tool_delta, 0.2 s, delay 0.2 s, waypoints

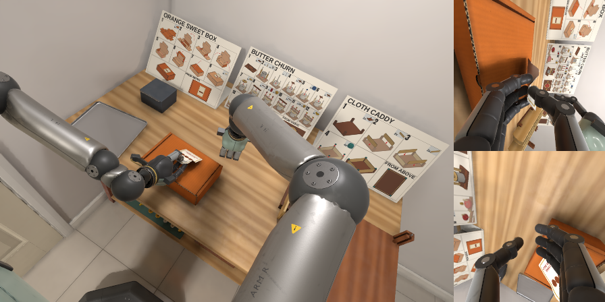R 138 657 514, 4 94 35, -13 35 -93, 19, tips 0 -19 145, 23 18 146, 0 18 147, -23 18 147. L -30 684 450, 46 52 72, 28 -85 44, 0, tips 0 7 144, 23 -4 145, 0 -8 147, -23 -4 145. Base. Camera 828, 15 79 59, 98 -19 0

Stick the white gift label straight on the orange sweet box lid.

R441507522488500500501t500500500i500500500m500500500r500499500 L501480510507499500501t500498499i500500500m500505498r500500500 B500499500
